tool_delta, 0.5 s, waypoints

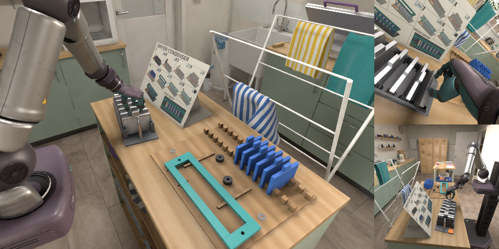R -215 518 809, 1 100 -1, 92 0 38, 19, tips 16 23 124, 16 70 125, 6 45 62, -10 43 56, -22 42 51. Base. Camera 639, 0 59 81, 100 0 0

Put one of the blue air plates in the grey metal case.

R426578461500501501510t499492500i500508500m500498512r500497507l500498507 B500500500
